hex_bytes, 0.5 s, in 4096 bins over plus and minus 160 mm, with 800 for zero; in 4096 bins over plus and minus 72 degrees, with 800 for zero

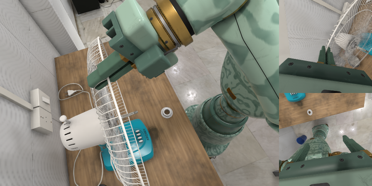R 182 276 480, 0 100 0, -33 0 94, 110. L -83 216 138, -82 50 -27, 48 86 16, 3. Camera 782, -6 89 46, 100 7 0

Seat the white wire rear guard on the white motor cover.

8008008008008008000008067F08438217F97FBFED
